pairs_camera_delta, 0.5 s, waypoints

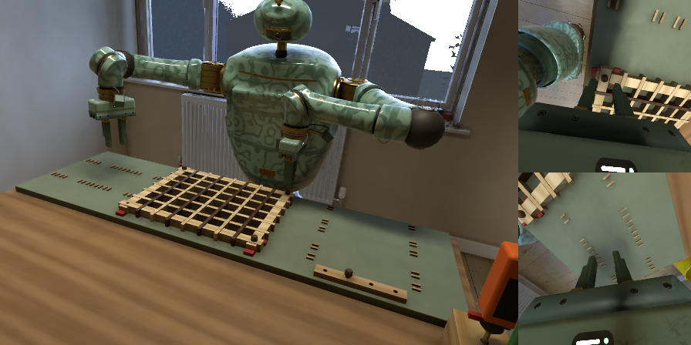R -410 -89 959, -8 92 39, -67 24 -70, 30. L 83 17 924, -8 92 39, -36 34 -87, 31. Base. Camera 1231, 8 -92 -39

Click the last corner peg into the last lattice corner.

R: position x=+0 y=+0 z=+0 | L: position x=+0 y=-4 z=-2 rotation rx=+0.0 ry=+0.0 rz=-0.1 | base forward=+0 left=-2 turn_left=-0.2
